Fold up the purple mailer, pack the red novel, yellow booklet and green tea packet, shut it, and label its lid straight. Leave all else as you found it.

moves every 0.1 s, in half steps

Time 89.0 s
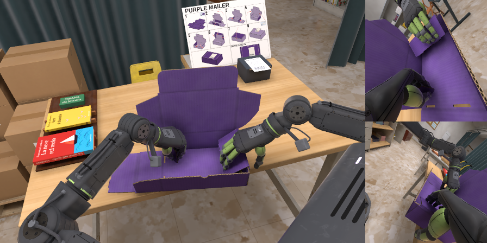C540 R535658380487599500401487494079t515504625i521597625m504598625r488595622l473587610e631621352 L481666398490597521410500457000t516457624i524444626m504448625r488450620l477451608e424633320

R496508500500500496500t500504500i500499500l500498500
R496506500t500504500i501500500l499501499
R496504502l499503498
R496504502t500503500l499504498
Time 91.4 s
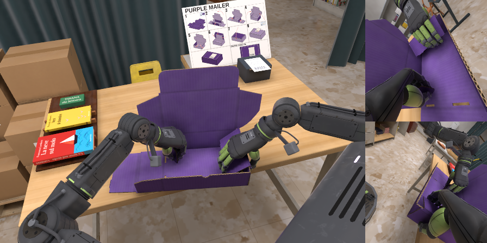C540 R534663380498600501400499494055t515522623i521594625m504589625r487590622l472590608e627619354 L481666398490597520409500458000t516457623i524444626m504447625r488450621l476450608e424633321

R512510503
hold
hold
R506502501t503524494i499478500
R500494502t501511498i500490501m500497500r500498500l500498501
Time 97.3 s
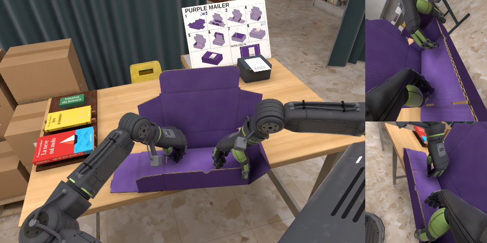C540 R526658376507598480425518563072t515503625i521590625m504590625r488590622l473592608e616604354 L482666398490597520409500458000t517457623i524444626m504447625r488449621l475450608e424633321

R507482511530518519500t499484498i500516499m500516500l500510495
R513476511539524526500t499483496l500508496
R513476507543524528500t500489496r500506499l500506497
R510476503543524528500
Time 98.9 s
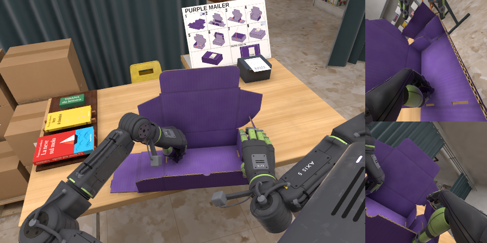C540 R536643378506570571506429570096t515488623i521606624m504606625r488607621l472604602e595594352 L482666398490597520409500458000t517457623i524444626m504447625r488449621l475450608e424633321

R521504504488554505500e421430452
R521508506481550512500e457470474
R521514510476542519500e494502499
R522518514472530525500e528524519
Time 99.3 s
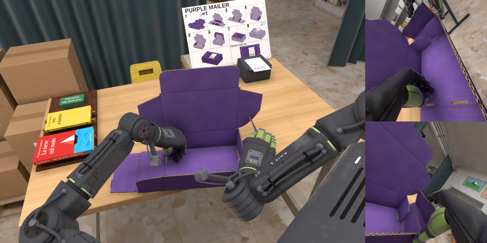C540 R540644377523579557537439570096t515489624i521606624m504606625r488607621l472604602e585586346 L482666398490598520409500458000t517457623i524444626m504447625r488449621l475450608e424633321

R520520514471520529500t500501500e554542533
R519524512469514531500e564552535
R519528510468512536500
R517530508470510537500t501500500
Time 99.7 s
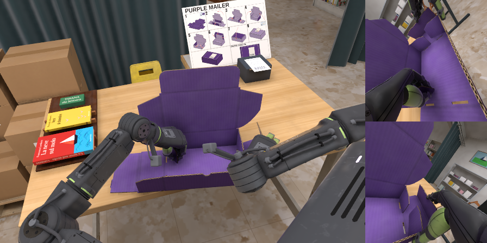C540 R544650378508593535558467575096t515490623i522606624m503607625r488607621l472604602e598595352 L482666398490598520409500458000t517457623i524444626m504447625r488449621l475450608e424633321

R515530505476508537500t501499500i499500500
R510528503481502532500m501499500
R503520506490490521500
R495516511499474508500i498496501m501497500
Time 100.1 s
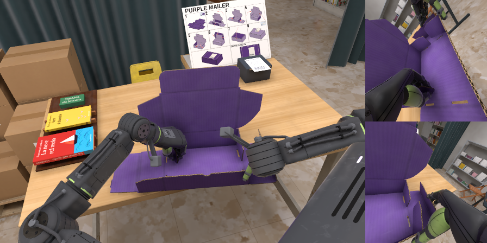C540 R544653378488596524563489577096t515488623i523609623m504608625r488607621l472604602e609601354 L481666398490597520409500458000t517457623i524444625m504447625r488449621l474450608e424633321

R488512517506464499500t500501500i497495502
R486506520509460489500i497497501
R482498518508462479500m500501500
R477494514503468470500e473472493
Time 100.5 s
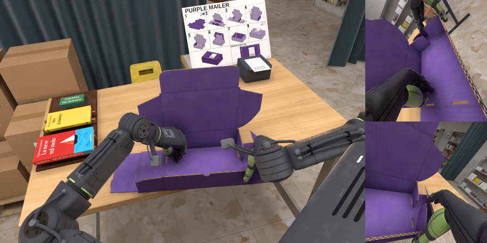C540 R541654381488596526538480590096t515488623i520604625m504606625r488607621l472604602e612600354 L482666398490597520409500457000t517457623i524444625m504447625r488449621l475451608e424633321

R475496515500476462500t501501500i500501500
R478496516497484456500t501502500m500500501
R484498518496492458500i501502499
R487498513496498466500t501502500
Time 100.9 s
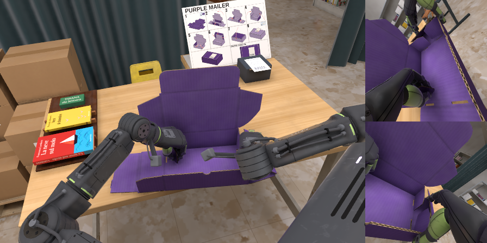C540 R538653383514596525519473594096t514489623i520603625m503608625r488607621l472604602e600595352 L482666398490598520409500457000t517457623i524444625m504447625r488449621l474450608e424633321

R491498511497500476500t502503500e462502500
R497500508t503503501m501498500
hold
hold
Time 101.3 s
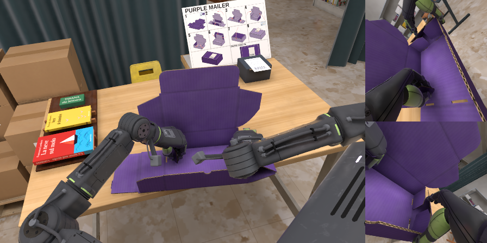C540 R537652384524594524516472595096t514489622i520602625m504607625r488607621l472604602e595595352 L481666398490598520410500457000t517457623i524444625m504447625r488449621l474450608e424633321

Rt503503501
Rt503503501
Rm501498500
hold
Rt503503501
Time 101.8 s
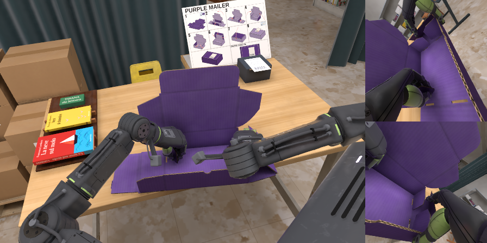C540 R537652384524594524516472595096t515489623i520602625m505605625r487608621l472604602e595595352 L481666398490598520410500457000t517457623i524444625m504447625r488449621l474450608e424633321

Rm500501500
Rr500499501
hold
Rt503503501
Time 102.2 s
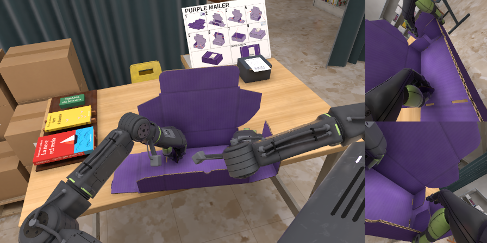C540 R537653384524594524516472595096t515490623i520602625m505606625r487607622l472604602e596595352 L481666398490598520410500457000t517457623i524444625m504447625r488449621l474450608e424633321

hold
hold
hold
Rt502502500
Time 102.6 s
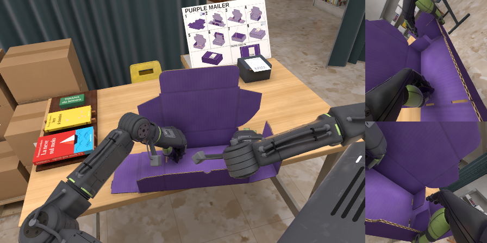C540 R537653384524594524516472595096t516490623i520602625m505606625r487607622l472604602e596595352 L481666398490598520410500457000t517457623i524444625m504447625r488449621l474450608e424633321

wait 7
Rt501502501
hold
hold
hold
hold
Rt501502500
hold
hold
hold
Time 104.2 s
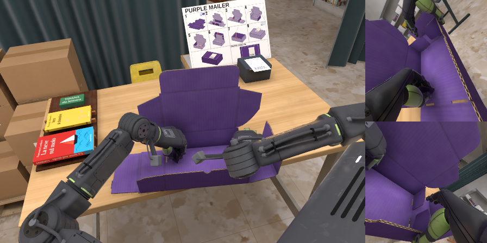C540 R537653384524594524516472595096t516490623i520602625m505606625r487607622l472604602e596595352 L481666398490598520410500457000t517457623i524444625m504447625r488449621l474450608e424633321

hold
hold
Rt500502501
hold
hold
hold
hold
hold
hold
hold
hold
Rt500502500
hold
Rt500502500
hold
hold
hold
hold
Rt501502500
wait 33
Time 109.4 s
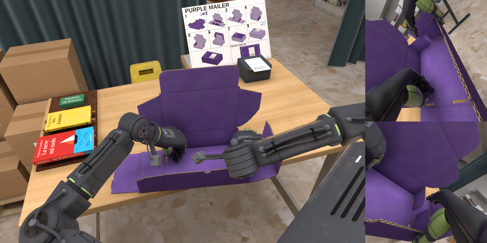C540 R537653384524594524516472595096t515491622i520603625m505606625r487607622l472604602e596595352 L481666398490598520410500457000t517457623i524444626m504447625r488449621l474450608e424633321

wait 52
Rt501501500
hold
hold
hold
hold
hold
hold
hold
hold
hold
Rt502501501
hold
hold
Rt501502500
hold
hold
hold
hold
hold
hold
hold
hold
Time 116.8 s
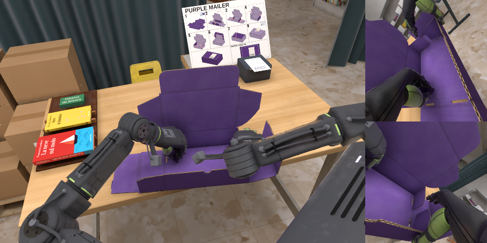C540 R537653384524594524516472595096t516491622i520604625m505606625r487607622l472604602e596595352 L481666398490598520410500457000t517457623i524444626m504447625r488449621l474450608e424633321

R505480485t500509504i501493501m499493500r500493500l500495503
R509456467t499508503i501488501m499488500r500488500l500491505e506458481
R521430470498496502500t499505501m500488500l500491505e527436469
R536420482497490508500t499498499i500494498m500495500r500491500l500497502e566454477
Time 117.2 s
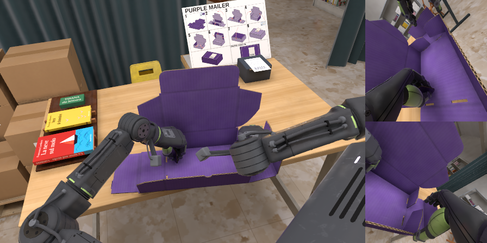C540 R540641378522594524514472595080t515498625i521592626m504594625r487595622l472595607e598587349 L481666398491598520409500457000t517457623i524444625m504447625r488449621l474450608e424633321

R566442497490478521500i500500499m500495500r500496500l500497501e631496488
R591474508485466532500t500503500m500499500r500497500l500498501e685532483
R606492513482458536500t500502500i500499500m500499500r500500499e707558458
R608498513482456538500t500505500m500498500r500499500
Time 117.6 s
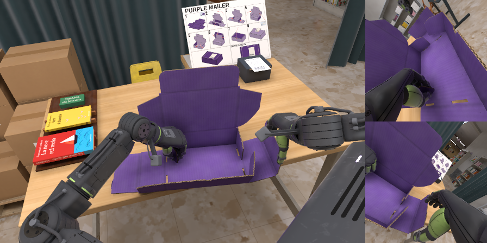C540 R558636379494599516494484598079t515498624i521591625m504592625r487591621l472593608e633592344 L482666398490598520410500457000t517457623i524444626m504447625r488449621l474450608e424633321

R607514507486458540500t500504500m500498500
R609544501488458541500t500505500
R584574493490462543500t500510501i500495500m500497500
R543596487490468541500t500501500i499500500m500499500e575588408
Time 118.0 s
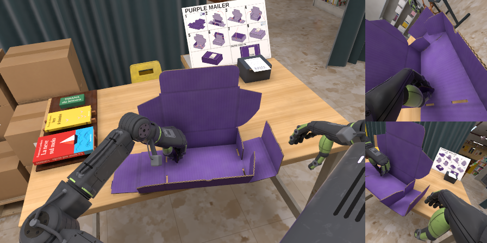C540 R576647377462592502470486594068t515506625i521588625m504589625r488591622l472592608e667615322 L482666398490598520410500457000t517457623i524444626m504447625r488449621l474450608e424633321

R503606486488474537500t500499500i500501500m500501500e537562446 L498526500
R480610486488480535500i500503500m500501500 L498522500
R469604491491486525500t500499500 L498516500
R462590498495494513500 L500510500
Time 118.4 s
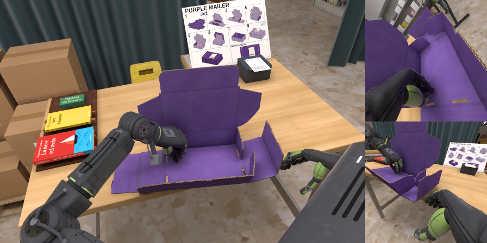C540 R571669373444582489460485590072t515503625i521590625m504590625r488591622l472592608e672628315 L481666398490598519409499458000t517457623i524444626m504447625r488449621l474450608e424633321

R456556503498500502500 L500504500
R458512500500504498500 L500498500
R468476497502510496500 L500496500
R479460496503514494500
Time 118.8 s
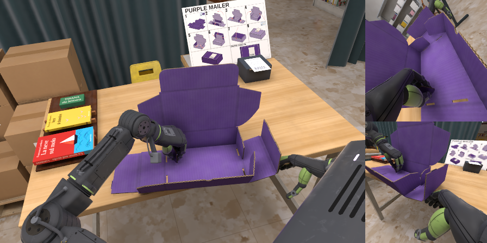C540 R563671373445583491464486592072t515503625i521590625m504590625r488591622l472592608e668632322 L481665398490598518409498458000t517457624i524444626m504447625r488449621l473450608e424633322

R483458496505518489500
R482464498505522487500
R480468498506524485500
R480474498505524485500
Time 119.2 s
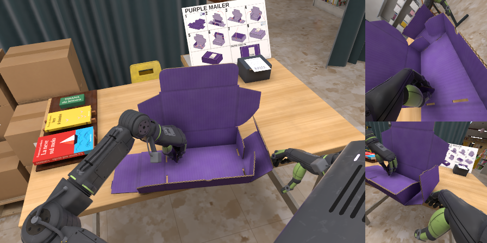C540 R559664374452588503478485596072t515503625i521590625m504590625r488591622l472592608e663630328 L481665398490598517409498458000t517457624i524444626m504447625r488449621l473450609e425633322

R480478498503524486500
R480480498502524484500
R481482496502522484500
R479484496500522484500e441468550 Le500498500
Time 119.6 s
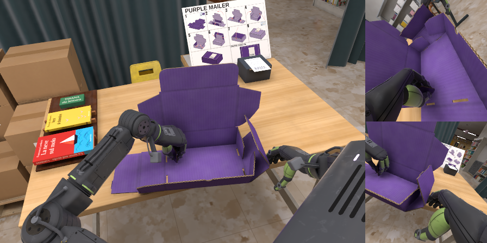C540 R556660374464593511493485599072t515503625i521590625m504590625r488591622l472592608e653626339 L481665398490598517409498458000t517457624i524444626m504447625r488449621l473450609e425633322

R484488498501518488500
R494492499
hold
R504498498500500500500
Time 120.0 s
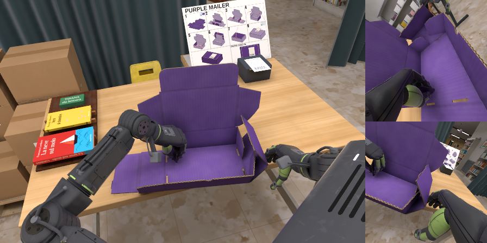C540 R554659374468594514499485599072t515503625i521590625m504590625r488591622l472592608e647623344 L481665398490598517409498458000t517457624i524444626m504447625r488449621l473450609e425632322

hold
R500498498
R494498499502506498500 L502504498
R483494496504518496500 L502512498
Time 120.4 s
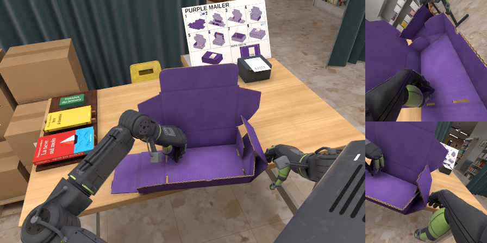C540 R553659374470594515503485599072t515503625i521590625m504590625r488591622l472592608e645623345 L481665398490598518409498458000t517457624i524444626m504447625r488449621l473450608e424633322

R475492495503528494500 L500518498
R474490497505530491500i501500500 L500524498
R472492501505530489500e411470535 L500526500
R471492507505530489500e408456528
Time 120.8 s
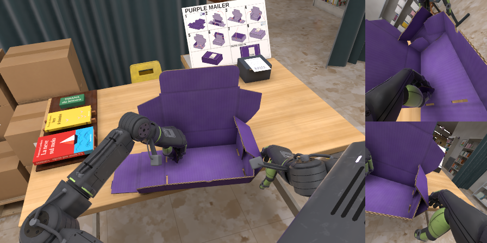C540 R548657373480595524523481595072t515503625i521590625m504590625r488591622l472592608e629619353 L482666398490598520410499457000t517457623i524444626m504447625r488449621l474450608e424633321

R469494513505528489500e414450519
R470494517505524489500e421460512
R474494523506514497500e452482507
R479494528505502510500e490498501
